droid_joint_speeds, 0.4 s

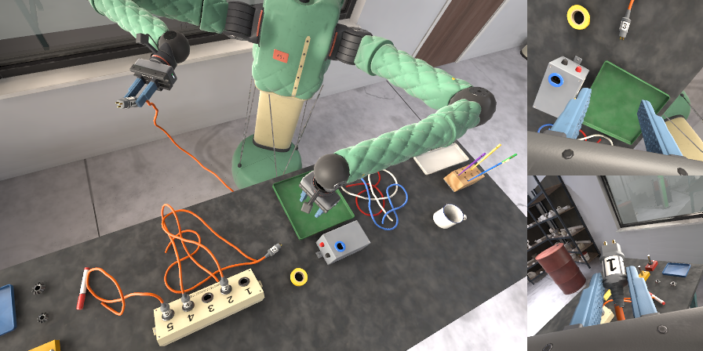R joints 134 73 -116 134 -152 71 93, 720 -387 1386, 97 -20 -13, -22 -96 -16, 27. L joints 113 38 -107 97 107 -86 17, 808 152 1174, 0 0 -100, -63 -78 0, 56. Torso joints 704. Camera 1223 -15 1986, -51 0 -86, -18 98 11

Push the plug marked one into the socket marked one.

[0.02, -0.32, 0.06, -0.30, 0.28, -0.19, 0.09, 1.00, 0.00, 0.00, 0.00, 0.00, 0.00, 0.00, 0.00, 0.49, -0.001]
